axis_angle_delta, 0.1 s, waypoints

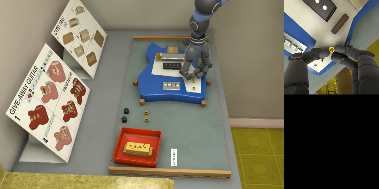R 680 -291 60, -1 1 -100, -63 -78 0, 6, tips 0 -16 158, 15 15 160, -15 9 159. Base. Camera 490 762 911, 29 -68 -67, -93 -35 -5

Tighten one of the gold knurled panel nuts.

position: 0.5 0.3 0.0; rotation: -0.01 0.00 -1.00 43.9; gripper: 0.0; thumb: 0.0 0.5 -0.2; index: 0.0 -0.6 -0.3; middle: 0.0 -0.2 -0.1
base: 0.0 0.1 0.0
